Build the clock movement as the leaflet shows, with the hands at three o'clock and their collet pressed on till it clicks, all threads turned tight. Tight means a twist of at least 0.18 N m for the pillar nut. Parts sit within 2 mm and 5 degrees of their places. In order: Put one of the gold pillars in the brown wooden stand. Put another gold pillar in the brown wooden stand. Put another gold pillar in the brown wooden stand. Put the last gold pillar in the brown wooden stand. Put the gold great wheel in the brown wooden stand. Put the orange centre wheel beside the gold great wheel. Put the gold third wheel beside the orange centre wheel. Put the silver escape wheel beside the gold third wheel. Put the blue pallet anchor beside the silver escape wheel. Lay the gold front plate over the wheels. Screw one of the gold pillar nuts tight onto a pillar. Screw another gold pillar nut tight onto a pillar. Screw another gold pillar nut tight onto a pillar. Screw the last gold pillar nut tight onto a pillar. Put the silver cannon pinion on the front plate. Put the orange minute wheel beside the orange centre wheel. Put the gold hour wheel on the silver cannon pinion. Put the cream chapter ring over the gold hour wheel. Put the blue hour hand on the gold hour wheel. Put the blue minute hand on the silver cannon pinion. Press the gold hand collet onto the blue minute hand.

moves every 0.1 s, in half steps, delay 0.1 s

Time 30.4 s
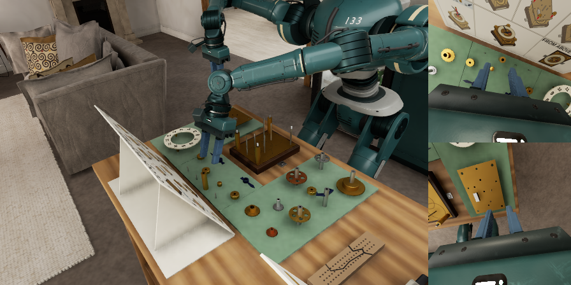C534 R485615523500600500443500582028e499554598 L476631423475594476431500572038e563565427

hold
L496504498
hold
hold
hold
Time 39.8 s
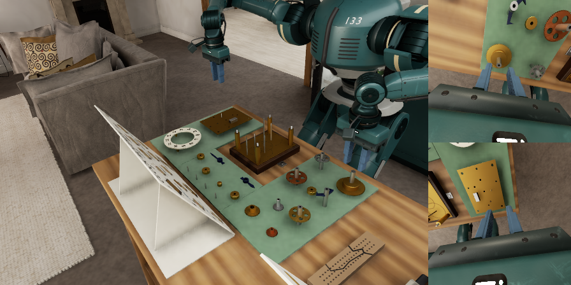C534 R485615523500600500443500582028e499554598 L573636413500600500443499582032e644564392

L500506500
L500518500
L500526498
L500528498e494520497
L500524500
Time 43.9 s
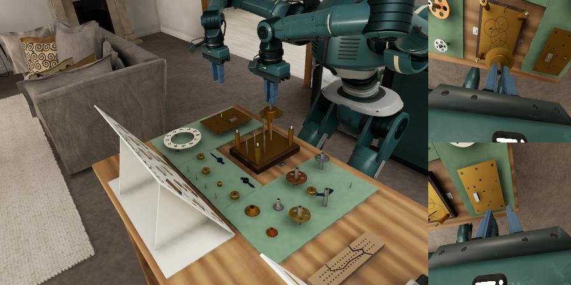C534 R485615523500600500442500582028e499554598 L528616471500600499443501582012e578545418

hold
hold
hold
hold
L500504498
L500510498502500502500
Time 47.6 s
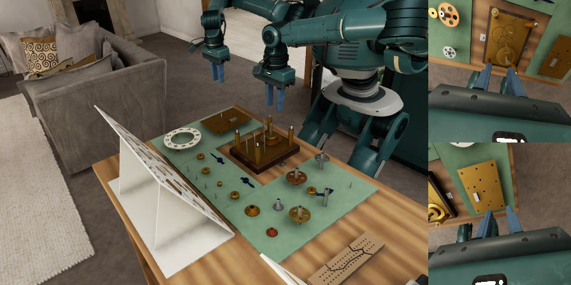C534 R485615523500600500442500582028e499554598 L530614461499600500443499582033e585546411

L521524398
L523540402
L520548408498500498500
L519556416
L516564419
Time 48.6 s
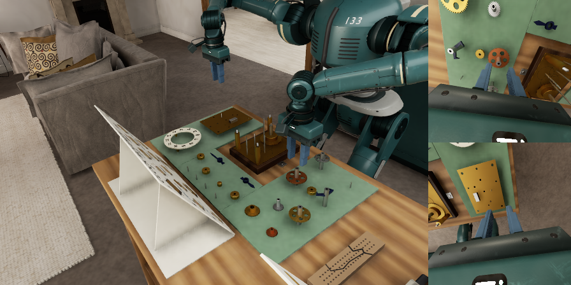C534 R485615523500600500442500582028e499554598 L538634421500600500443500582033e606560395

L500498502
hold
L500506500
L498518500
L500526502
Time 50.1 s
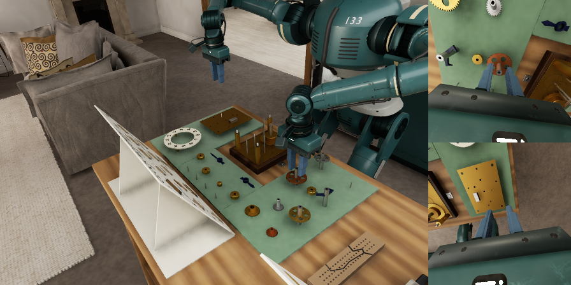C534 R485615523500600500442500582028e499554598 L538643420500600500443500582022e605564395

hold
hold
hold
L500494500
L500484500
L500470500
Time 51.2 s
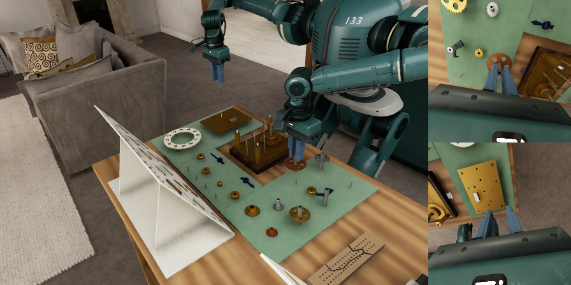C534 R485615523500600500442500582028e499554598 L537631423500600500443500582011e605557396

L470440573e456468529
L468444577e455466533
L468448578
L468452578
L465456580500500502500
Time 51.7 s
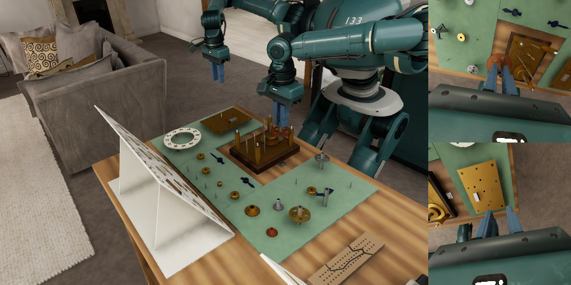C534 R485615523500600500442500582028e499554598 L529615442500600499443501582011e593549404

L465460582
L470476573
L477498555e463490536
L486508532
L494506513
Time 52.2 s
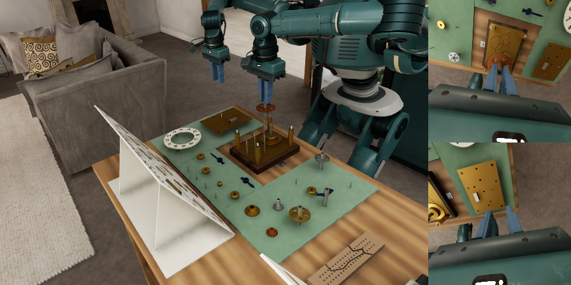C534 R485615523500600500442500582028e499554598 L522608461500600499443501582011e581544415

hold
hold
hold
L500504500
L500510500500500498500
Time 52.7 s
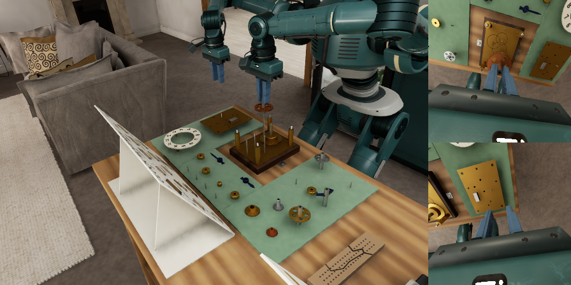C534 R485615523500600500442500582028e499554598 L521609463500600499443500582011e580544416

L500518500
L500522500
L500516500
hold
hold
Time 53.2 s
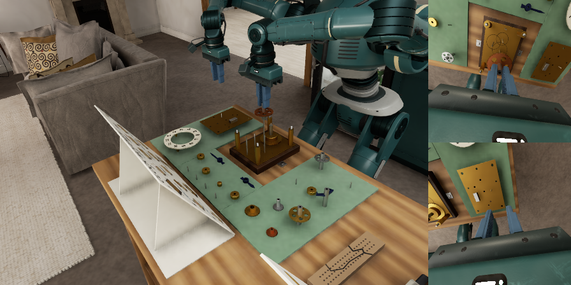C534 R485615523500600500442500582028e499554598 L521613463501600499443501582011e579546416

hold
L500516500
L500536500
L500552500
L500556500
L500560500
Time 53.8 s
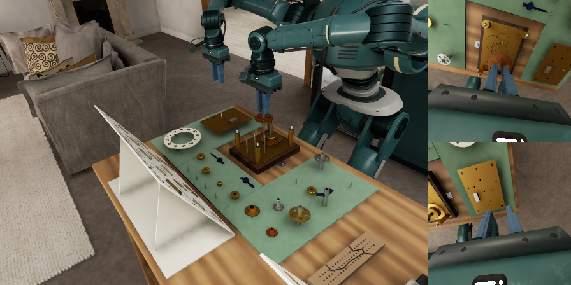C534 R485615523500600500442500582028e499554598 L521620463501600499443501582011e578549416

L500558500
L500556500e490524501
L500552500e490522503
L500542500e494516501
L500530500
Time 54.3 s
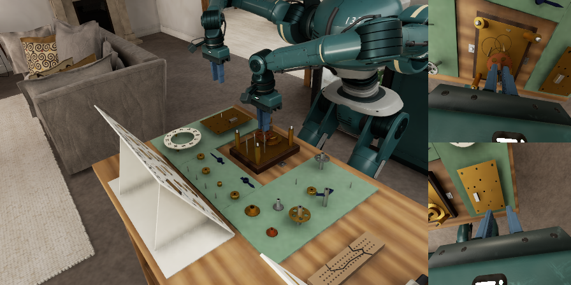C534 R485616523500600500442500582028e499554598 L521635463501600499443501582011e575556416

L500514500
hold
hold
L500502500500500500521
hold
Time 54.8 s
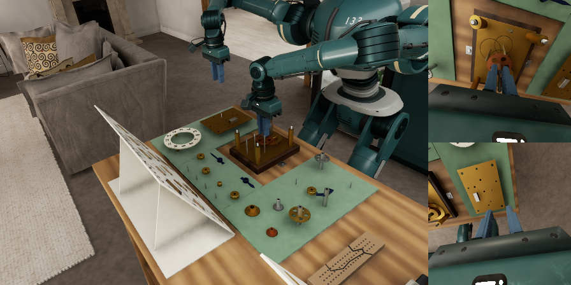C534 R485615523500600500442500582028e499554598 L521639463500600499443501582011e574558416

hold
hold
hold
hold
L500482500
L500454500
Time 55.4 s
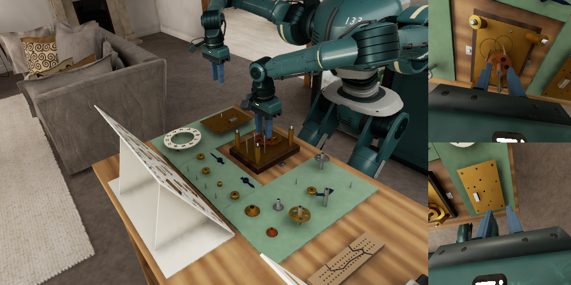C534 R485615523500600500442500582028e499554598 L521639463500600499443501582032e574558416

L500428500
L500416500
L503422480500496500500
L507440446500492500500
L513466415500490500500e551486462
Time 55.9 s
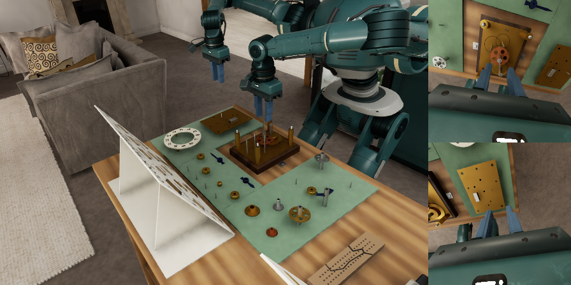C534 R485615523500600500442500582028e499554598 L521622461500600499442501581032e578550415

L517488399500488500500e556494459
L518502395500486500500
L516510395500488500500
L516514393500488500500
L518516393500488500500
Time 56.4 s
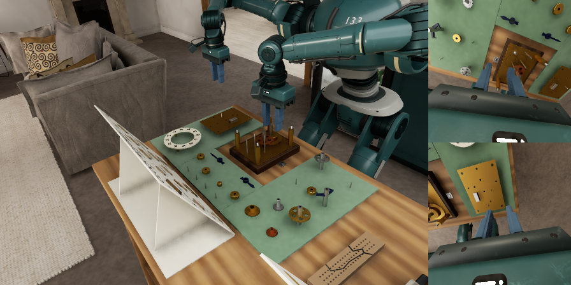C534 R485615523500600500442500582028e499554598 L524618439500600500434500575032e592550404

L518520395500486500500
L518522395500486498500e535514480
L518526395498488498500
L515528399498488500500
L517534399498488500500
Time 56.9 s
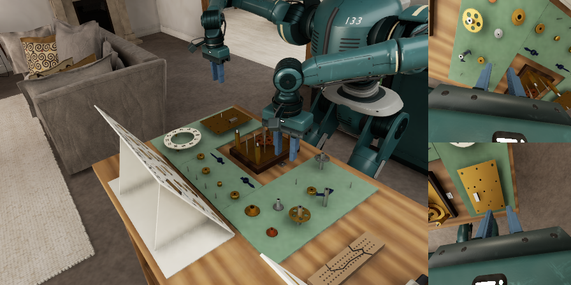C534 R485615523500600500442500582028e499554598 L529623409500600500425500566032e602555398

L517538401500488500500
L515542417500488500500
L510544441500490502500
L504534466498494502500
L502516486
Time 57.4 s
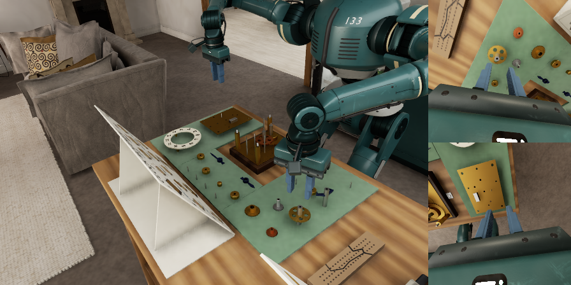C534 R485615523500600500442500582028e499554598 L532632387500600501419500559032e606563394

hold
L500500502
hold
L500506500
L500518500
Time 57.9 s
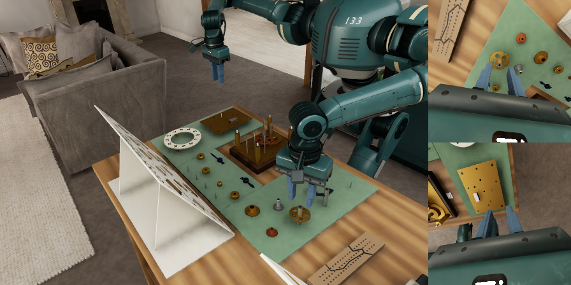C534 R485615523500600500442500582028e499554598 L532636384500600500418500557032e606564394

L500528500
L500530500
L498524500
L500520500
L500514500
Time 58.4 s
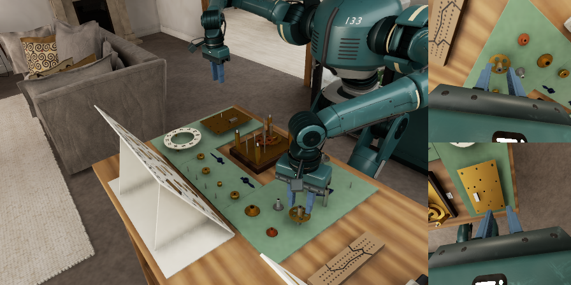C534 R485615523500600500442500582028e499554598 L532641384500600500418500557032e605567394

hold
hold
hold
L500500500500500500468
hold
hold
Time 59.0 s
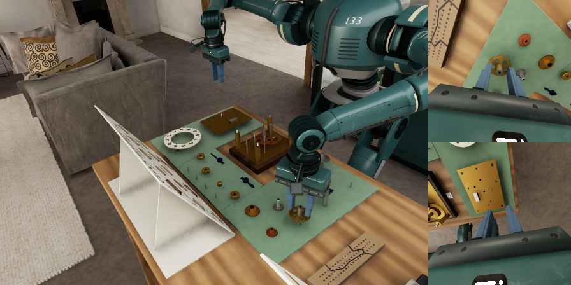C534 R485615523500600500442500582028e499554598 L532643384500600500418500557030e604568394

hold
hold
hold
L500494500
L500484500
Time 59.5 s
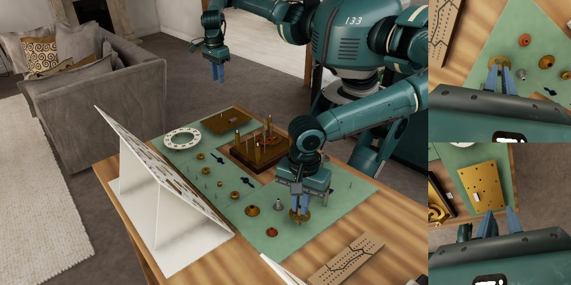C534 R485615523500600500442500582028e499554598 L532643384500600500418500557011e604568394

L500468500
L500454502e502474502
L496440516
L490430543
L487428569
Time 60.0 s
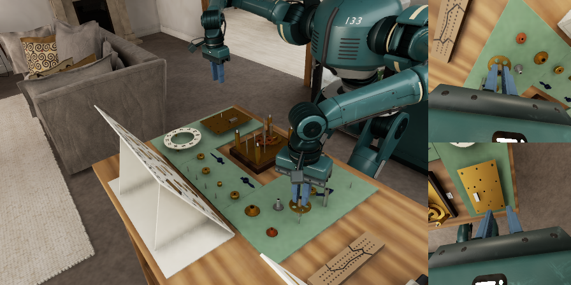C534 R485615523500600500442500582028e499554598 L532636385500600500418500557011e605563395

L483438587
L481446596
L481452598e475464519
L481454602e471460524
L481458602
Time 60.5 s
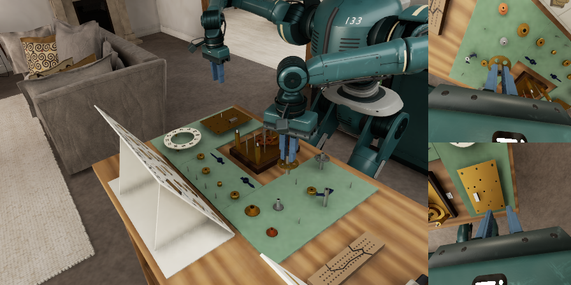C534 R485615523500600500442500582028e499554598 L528618408500600499418500557011e602554398

L481464602
L480466604
L480470608
L480474608
L481488600e452480542
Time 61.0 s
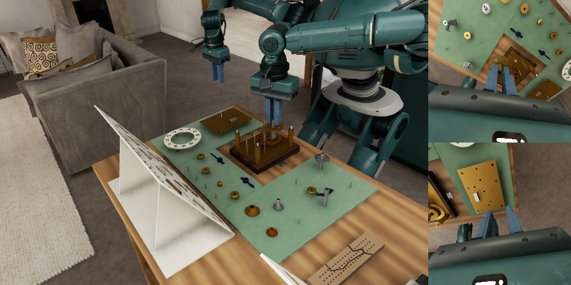C534 R485615523500600500442500582028e499554598 L524610432500600499418500557011e592546406

L483508587e457488539
L488528561e466502526
L494544529e479516509
L499548506e488522496
L500544498e493518495
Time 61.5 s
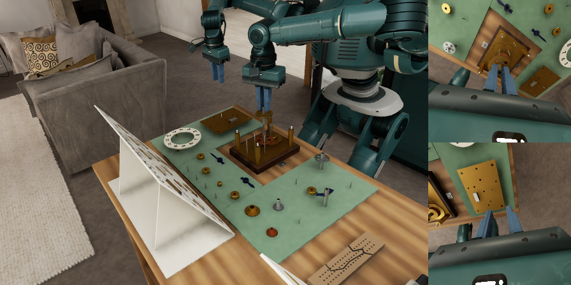C534 R485616523500600500442500582028e499554598 L520613454500600499418501557011e582545414

L500528500
L500512500
hold
hold
L500500500
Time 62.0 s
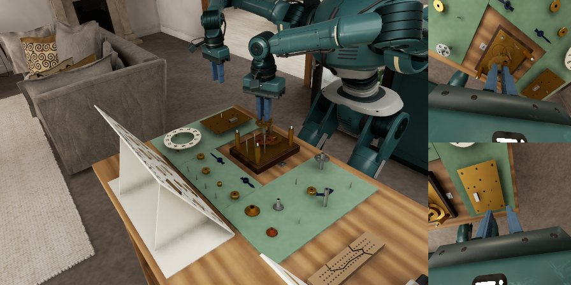C534 R485615523500600500442500582028e499554598 L520619454500600500418500557011e581547413

L500502500
L500508500
L502514500
L502520500
L500518500
L500510500
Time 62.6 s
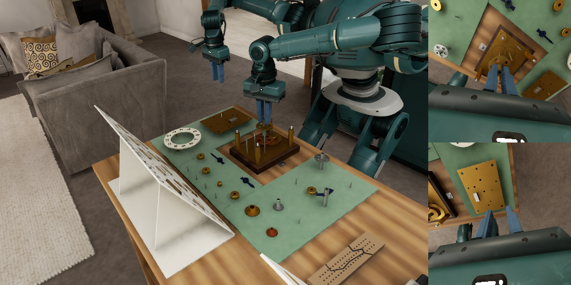C534 R485615523500600500442500582028e499554598 L520622454500600499418500557011e581549413

hold
L500500500
hold
L500512500
L500532500
L500550500
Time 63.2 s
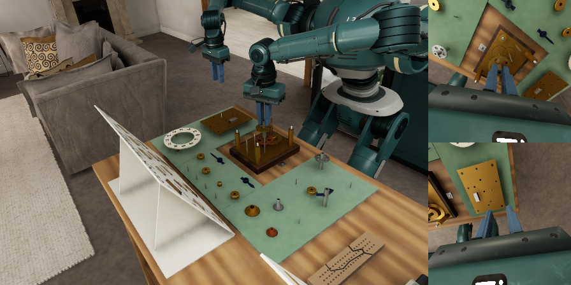C534 R485615523500600500442500582028e499554598 L520624454500600500418500557011e580550413

L500558500
L500554500
L500544500
L500526500
L500510500
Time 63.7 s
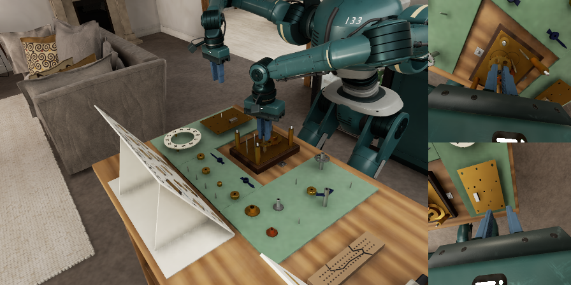C534 R485615523500600500442500582028e499554598 L520637454500600500418500557011e578557412

hold
hold
L500502500500500500521
hold
hold
hold
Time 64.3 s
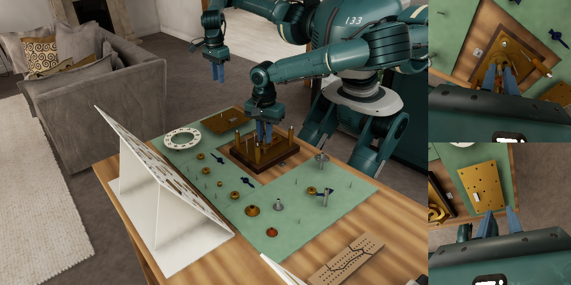C534 R485615523500600500442500582028e499554598 L520639454500600500418500557018e577558412

hold
hold
L500482500
L500454500e510472501
L500428500e514460504
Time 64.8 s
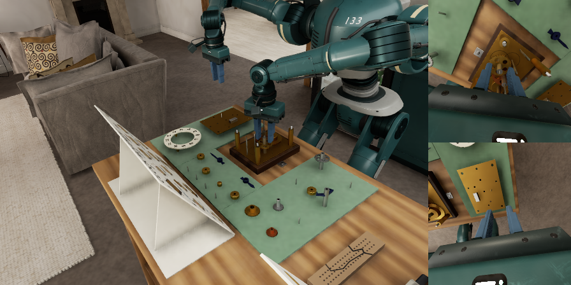C534 R485615523500600500442500582028e499554598 L520636454500600500418500557032e578557412

L500416500e518458502
L517426490500504500500e529464492
L549456476500512500500e552476470
L577490464500518498500e568490454
L588512459500520498500e577502449
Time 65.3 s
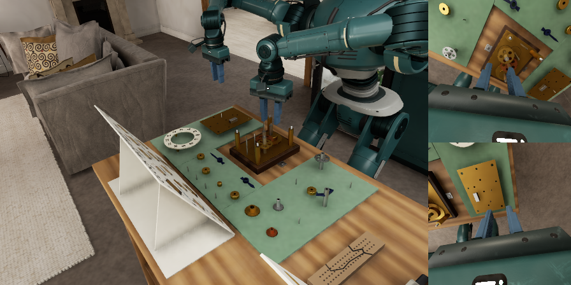C534 R485616523500600500442500582028e499554598 L527620451500600499421500562032e585548410

L590526459500522500500e579512452
L590532459500522500500e582516456
L588536459500520498500
L586544459500520498500
L573546467500518498500
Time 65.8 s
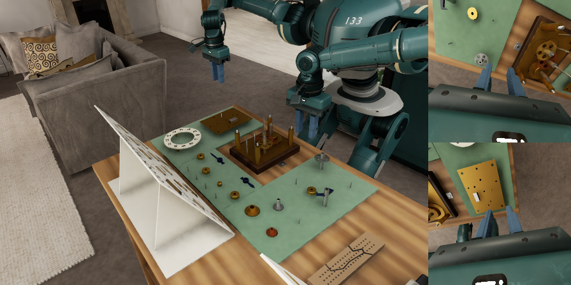C534 R485615523500600500442500582028e499554598 L550628440500600500435500576032e606551398

L551544476500516500500
L530532486500510500500
L513516494
hold
hold
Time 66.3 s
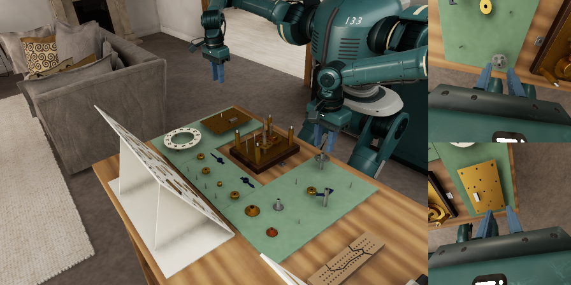C534 R485615523500600500443500582028e499554598 L560636435500600500442499582032e618557393

L498512500
L500526500498500498500
L500532500
L500528500500500500500e490506501
L500522500
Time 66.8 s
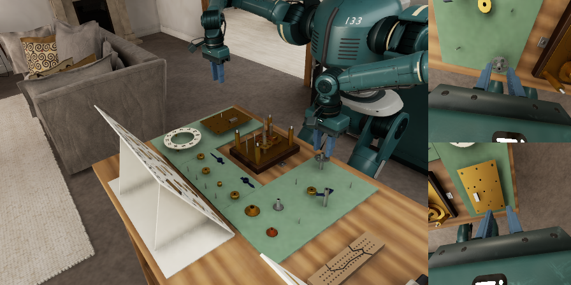C534 R485615523500600500442500582028e499554598 L560641435501600500442501582032e616559393

L500516500
hold
hold
L500500500
hold
L500500500500500500468
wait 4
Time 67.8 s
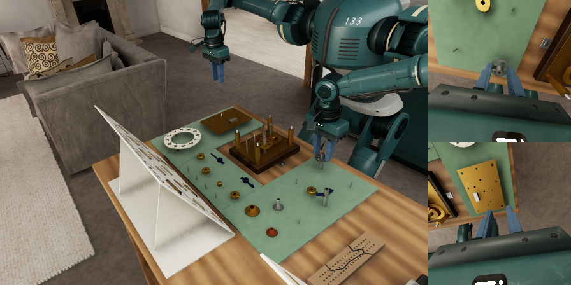C534 R485615523500600500442500582028e499554598 L560643435500600500442500582032e615560393

hold
hold
hold
hold
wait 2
L500490500
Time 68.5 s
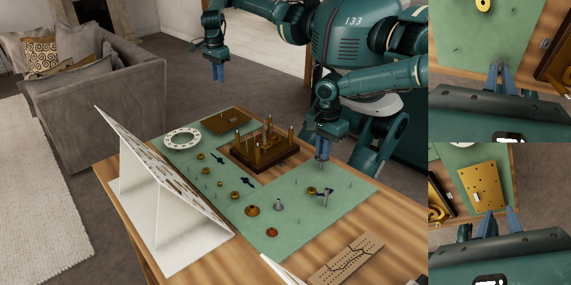C534 R485615523500600500442500582028e499554598 L560643435500600500442500582011e615559393

L500478500
L500462500
L496450503500502500500
L474440513500508500500
L449438522500514500500
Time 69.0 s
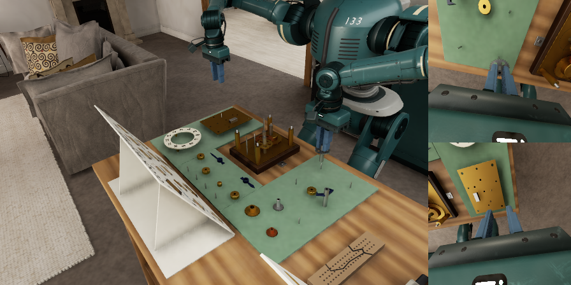C534 R485615523500600500442500582028e499554598 L559635435500600500443500582011e617557393

L429446531500516498500e432466525
L418454538500516500500e421470532
L416462540500518500500e421478536
L416468540500518500500
L412472539500518502500
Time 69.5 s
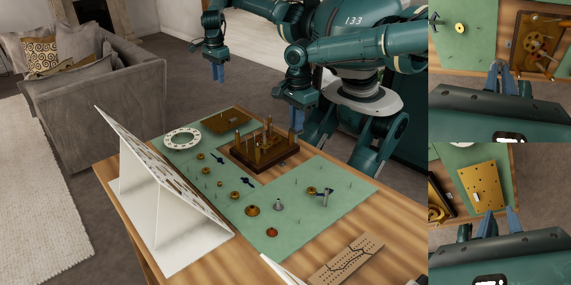C534 R485616523500600500443500582028e499554598 L542623443501600500455501589011e600549400

L412474541500516502500
L412480541500516500500
L414488539500516500500
L429504531500514502500
L453514520500510502500
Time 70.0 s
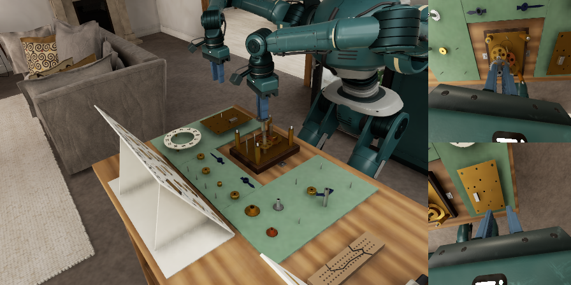C534 R485615523500600500442500582028e499554598 L519617454501600500469501595011e580550413

L477512509500506502500
Le495498505
hold
hold
hold
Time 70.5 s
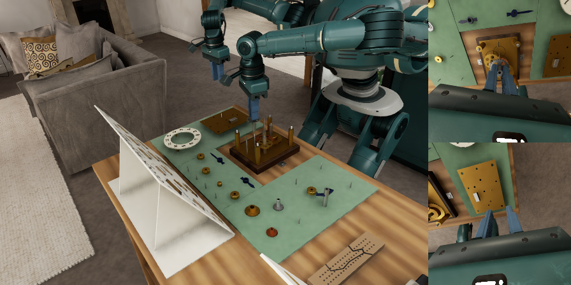C534 R485615523500600500442500582028e499554598 L513619457500600500474501597011e575551417

L500500500
L500502500
L500508500
L500514500
L500522500
L500520500
hold
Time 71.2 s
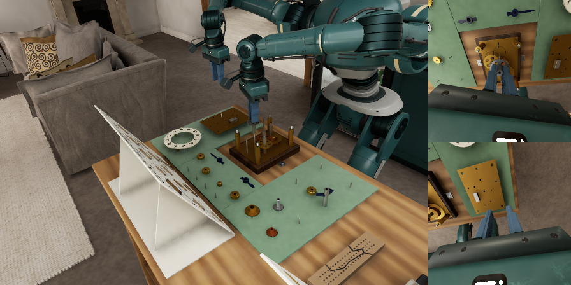C534 R485615523500600500442500582028e499554598 L513622457500600499474501597011e575553417

hold
hold
L500520500
L500542500
L500560500
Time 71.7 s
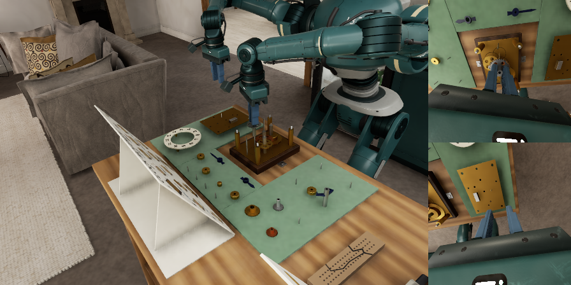C534 R485615523500600500442500582028e499554598 L513624457500600499474501597011e574554417

L500560500
L500550500
L500536500e496512501
L500518500
hold
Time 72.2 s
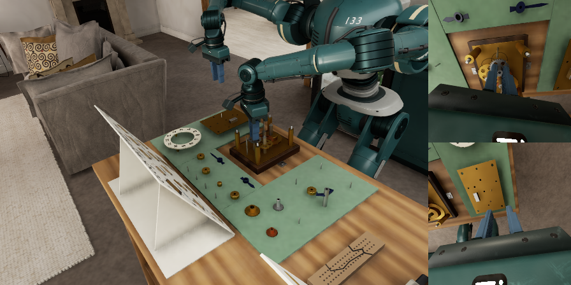C534 R485615523500600500442500582028e499554598 L513638457500600500474501597011e572561417

hold
L500502500500500500521
hold
hold
hold
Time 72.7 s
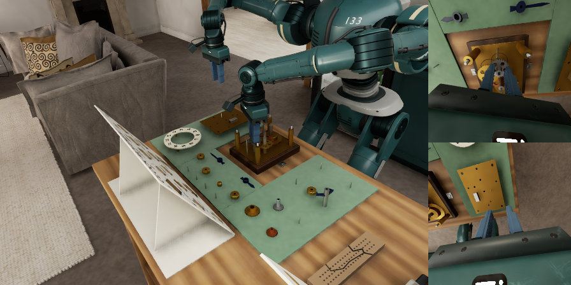C534 R485615523500600500442500582028e499554598 L513639457500600500474501597025e572561417

hold
hold
L500484500
L500454500
L500428500
L500416500
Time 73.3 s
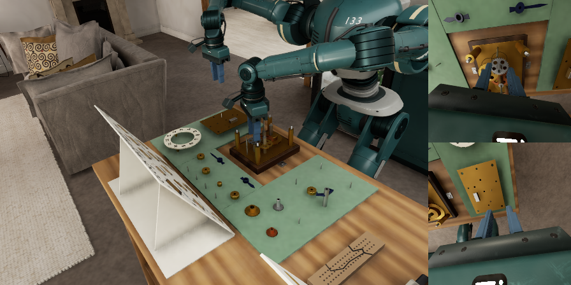C534 R485615523500600500442500582028e499554598 L513635457500600500474501597032e573559417

L512422483500490500500
L530440452500470500500e548462470
L550466426502454500500e566470454
L560490413502448500500
L562506409500446500500
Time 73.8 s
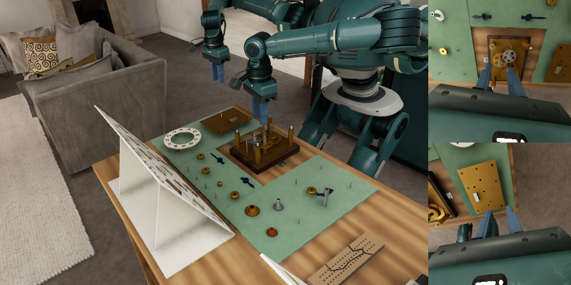C534 R485615523500600500442500582028e499554598 L518618449500600500457500590032e583549411

L560512409500448498500
L562516407500448498500e578504460
L562522409500448498500e577506466
L562526409498448500500e575512469
L560530411498448500500e574520471
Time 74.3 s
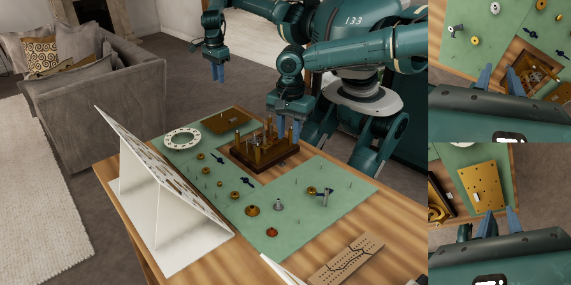C534 R485616523500600500442500582028e499554598 L534621424500600500420500559032e604550399

L560534413500448500500e572520477
L559542415500448498500e565522482
L550546428500454498500
L535548446500462500500
L522538467498472500500
